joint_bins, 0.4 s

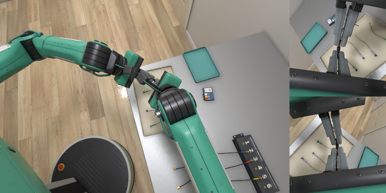R joints 71 50 -71 115 -104 56 -41, 597 -110 164, 38 57 -73, 86 9 51, 4. L joints 62 21 -65 109 -133 69 -17, 600 -73 152, 47 -55 -69, -85 -8 -52, 4. Torso joints 586. Camera 401 -262 685, 23 27 -93, 65 -76 -6

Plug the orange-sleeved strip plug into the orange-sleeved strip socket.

128 133 130 129 133 128 123 0 128 128 128 128 128 128 128 0 128
